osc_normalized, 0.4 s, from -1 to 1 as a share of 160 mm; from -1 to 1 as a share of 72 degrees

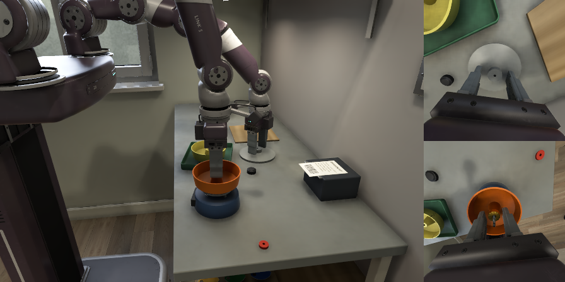R 413 -153 111, 0 0 -100, -11 -99 0, 37. L 578 107 31, 0 1 -100, 70 71 1, 55. Base. Camera 363 -721 437, 7 91 -41, 100 -8 -2

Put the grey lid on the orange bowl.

[0.000, 0.004, 0.000, 0.000, 0.001, 0.004, 1.00, 0.000, 0.000, 0.000, 0.000, 0.000, 0.000, -0.16, 0.000, 0.000, 0.000]
